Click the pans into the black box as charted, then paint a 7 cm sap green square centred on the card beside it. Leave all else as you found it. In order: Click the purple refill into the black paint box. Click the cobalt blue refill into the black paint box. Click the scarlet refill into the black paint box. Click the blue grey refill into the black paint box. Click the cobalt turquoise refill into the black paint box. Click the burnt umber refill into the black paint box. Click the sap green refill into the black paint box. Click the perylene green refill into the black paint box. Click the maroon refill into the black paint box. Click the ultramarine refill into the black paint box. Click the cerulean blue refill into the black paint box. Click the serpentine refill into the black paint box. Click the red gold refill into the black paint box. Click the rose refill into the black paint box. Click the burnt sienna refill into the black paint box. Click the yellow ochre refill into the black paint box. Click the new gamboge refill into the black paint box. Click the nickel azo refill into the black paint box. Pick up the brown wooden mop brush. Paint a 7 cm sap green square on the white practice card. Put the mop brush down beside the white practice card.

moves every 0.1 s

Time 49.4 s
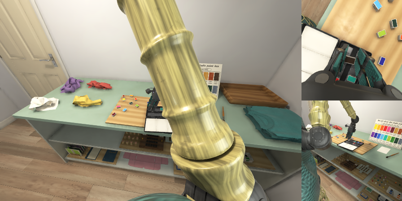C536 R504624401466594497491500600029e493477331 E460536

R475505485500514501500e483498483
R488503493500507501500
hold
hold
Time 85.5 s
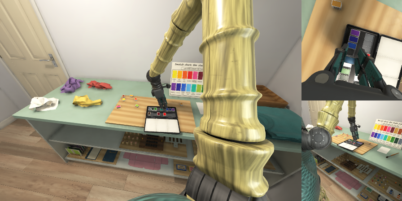C536 R527625408533594497494499400029e545475346 E460536

R513503501
hold
hold
hold
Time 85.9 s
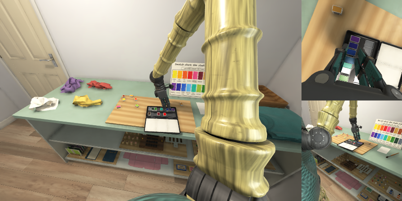C536 R531626408534594498496500400029e546476346 E460536

R500505499e500503503
R500511500e498506507
R500512500e496506507
R499510500e496504506
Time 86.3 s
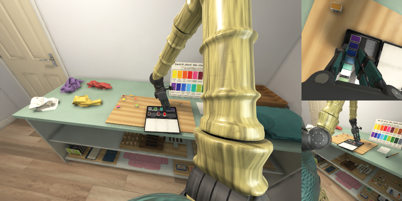C536 R531630408534594498496499400029e545477348 E460536

R500510499501500500500e496505507
R500511499e496505507
Re497504505
R500508499
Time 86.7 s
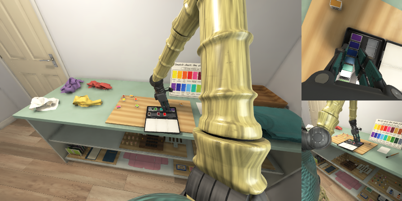C536 R531632409534594499496501400029e544479350 E460536

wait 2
R500505499
R500502499499501500510
R500501499499501500509
hold
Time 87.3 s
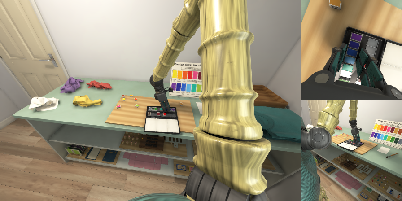C536 R531632408534594498495500400038e544479350 E460536

hold
R500497500
R500489500
R499481500500499500500
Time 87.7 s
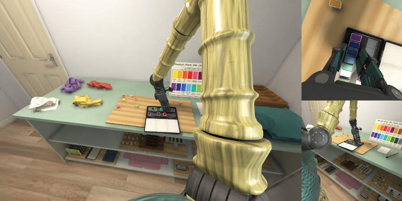C536 R531630408534594498495500400038e545478348 E460536

R491483501501496500500
R481489504500492500505
R467494510500486499500
R455495514500480500506
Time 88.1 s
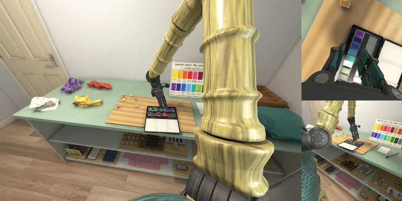C536 R523625411534594503508500400043e543476346 E460536

R449496514500478500500
R449498513500477500500e482508508
R448500514500477500500e483509509
R449502514500478501500e483510510
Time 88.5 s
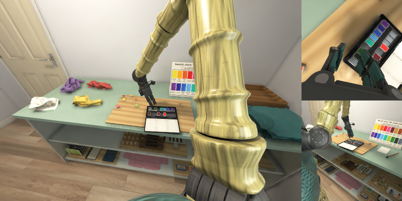C536 R501624417532594513541499409046e534479350 E460536

R449503514501478501500e482510511
R452504512501479501500
R462506509500483501500
R475507507500489501500
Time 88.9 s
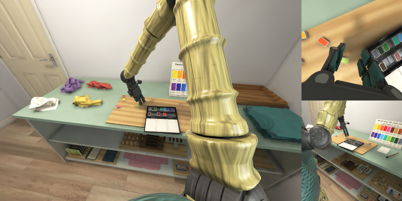C536 R481626422526594522566499425046e527484354 E460536

R488505503501494501500
hold
R500499499500500500500
hold
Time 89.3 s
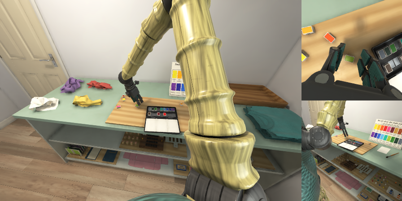C536 R478627423525594524570500428046e525485355 E460536

hold
R500507500
R500513499
R499514499
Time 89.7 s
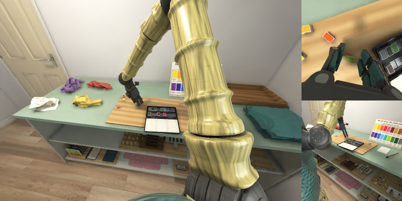C536 R477630423525594524570500428046e523486356 E460536

R499509500
R500503500
hold
R500500499500500500472
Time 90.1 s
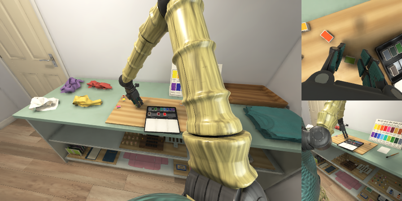C536 R477632423525594524569500428046e522487357 E460536

hold
hold
hold
hold
hold
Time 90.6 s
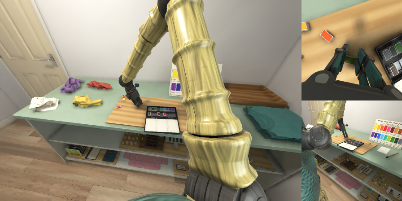C536 R477633423525594524569500428029e522487357 E460536

R500488500
R502477499500501500500
R509478496500505500500e515490492
R519488493500510500500
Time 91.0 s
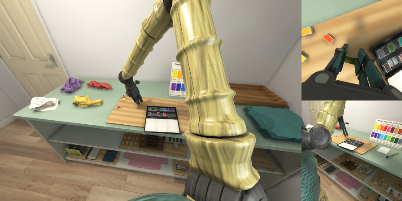C536 R479626422525594523567500426029e526484355 E460536

R533494490500518500500
R545496485500525500500
R549496483500528500500
R550498482499528500500e518492492
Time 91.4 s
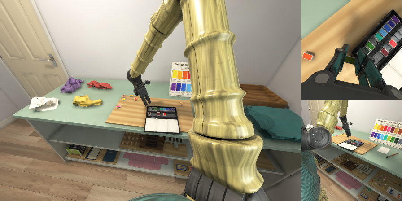C536 R497624417531594514539501408029e532479350 E460536

R550501483499528499500e519494494
R548504484499527499500
R537505487500521499500
R524505491500514499500
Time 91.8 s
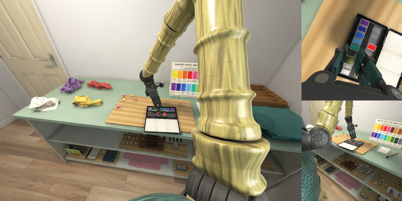C536 R517625410534594501502500400029e539477347 E460536

R512503496500507499500
hold
R500500499
R499500499500500500500
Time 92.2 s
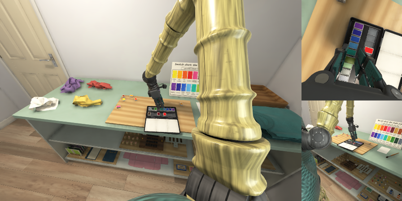C536 R520626409534594499495500400029e539477347 E460536

hold
hold
R500505500
R500510500
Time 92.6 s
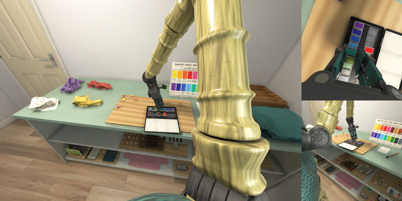C536 R520628409534594498495500400029e539477348 E460536

R500512500
R500511500
R500510499
R500510499
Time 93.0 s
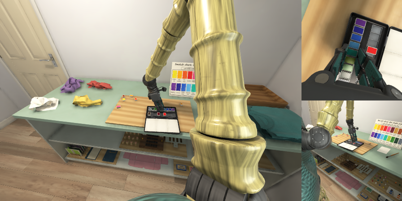C536 R520631409534594499495500400029e537479351 E460536

R500509499
hold
hold
R500505500
R500502500499500500510
